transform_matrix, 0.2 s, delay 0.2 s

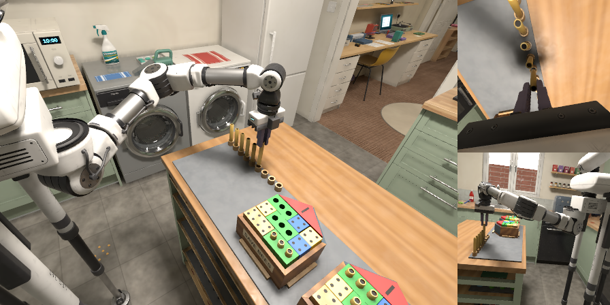R 776 -81 140, 0 -1 -100, 100 -2 0, 14. Base. Camera 316 -536 606, 45 63 -63, 83 -55 4
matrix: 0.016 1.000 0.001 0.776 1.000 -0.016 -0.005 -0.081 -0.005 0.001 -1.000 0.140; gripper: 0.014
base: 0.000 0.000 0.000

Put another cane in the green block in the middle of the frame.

matrix: 0.015 1.000 0.001 0.750 1.000 -0.015 -0.005 -0.123 -0.005 0.001 -1.000 0.216; gripper: 0.008
